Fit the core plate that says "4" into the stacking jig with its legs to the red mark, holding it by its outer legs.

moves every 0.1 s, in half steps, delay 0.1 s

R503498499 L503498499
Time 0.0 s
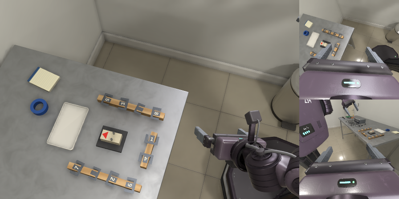C564 R630693408439522424421495561110e746688432 L542685320479575563597524504110e607672236

R503496499 L503496499
R501486498e500488500 L501486498e500486500
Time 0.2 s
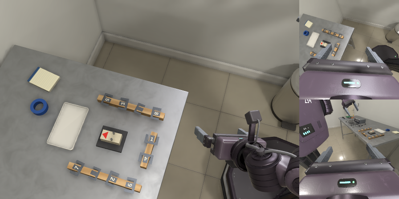C564 R630693408439522424421495561110e746688432 L542685320479575563597524504110e607672236

R501472498e500474500 L501472498e500472500
R503462499e498466499 L503462499e498464499
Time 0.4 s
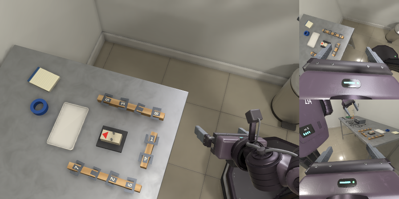C564 R630691408439522424421495561110e746687432 L542682320479575563597524504110e607671236

R503452499e498460499 L503452497e496458500
R501450498e499456502 L503450499e497454501
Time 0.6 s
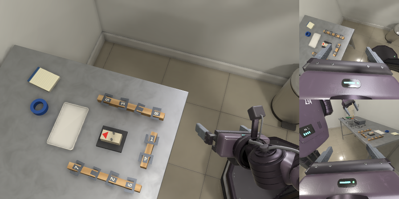C564 R630686408439522424421495561110e746683432 L542678320479575563597524504110e606666236

R501458498e499460502 L501458498e500460500
R503462499e500466500 L501462498e498464499
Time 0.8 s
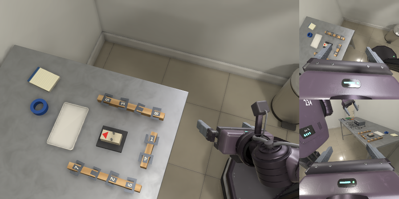C564 R630680408439522424421495561110e746678432 L542672320479575563597524504110e606661236

R503468499e500468500 L503468499e500468500
R503470497e500468500 L503468499e500468500
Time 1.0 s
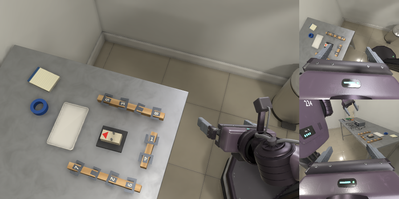C564 R630676408439522424421495561110e746674432 L542668320479575563597524504110e606657236

R503468499e500466500 L501466498e500468500
R503466499e498468499 L501466498e500468500
